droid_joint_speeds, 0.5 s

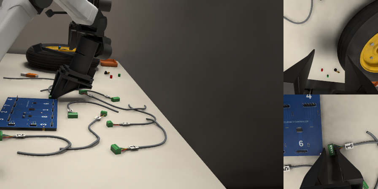R joints 39 41 78 74 78 36, 294 -33 818, -30 3 -95, -1 100 4, 25. L joints 3 26 73 83 93 -3, 397 297 923, -2 6 -100, 10 99 5, 75. Camera 147 -1072 1109, 37 89 -25, 93 -36 11

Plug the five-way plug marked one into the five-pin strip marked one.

[0.00, 0.00, 0.00, 0.01, -0.02, 0.00, 0.98, 0.00, 0.00, 0.00, 0.00, 0.00, 0.00, 0.00]
